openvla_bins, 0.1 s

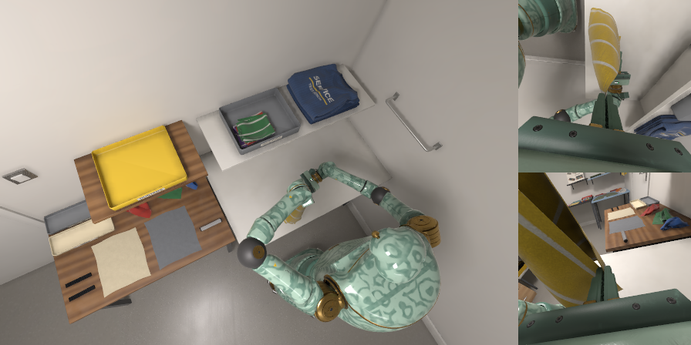R 191 105 1434, -80 59 10, -53 -78 33, 2. L 208 88 1193, 29 6 95, -40 -90 18, 2. Base. Camera 2344, 7 -39 -92

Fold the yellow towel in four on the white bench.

129 128 127 129 130 127 7 127 128 128 125 131 139 7 128 128 128
